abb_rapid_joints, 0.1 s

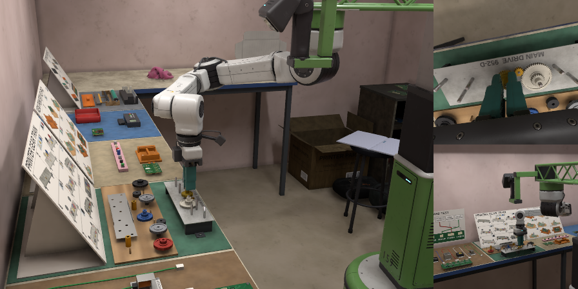R joints 50 79 -100 116 -104 86 -122, 691 60 76, 0 0 -100, -16 99 1, 10. Torso joints 458. Base. Camera 806 1258 626, -15 -93 -34, -99 15 2
MoveAbsJ [50.1,78.9,-99.5,116.0,-103.9,86.4,-121.7], vmax, fine, tool0;
g_MoveTo 9.9;
Set_torso [458.0];
Set_base [0.0,0.0,0.0];

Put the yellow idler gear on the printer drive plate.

MoveAbsJ [49.9,78.6,-100.4,116.0,-105.1,86.1,-121.3], vmax, fine, tool0;
g_MoveTo 25.1;
Set_base [0.1,0.0,0.0];
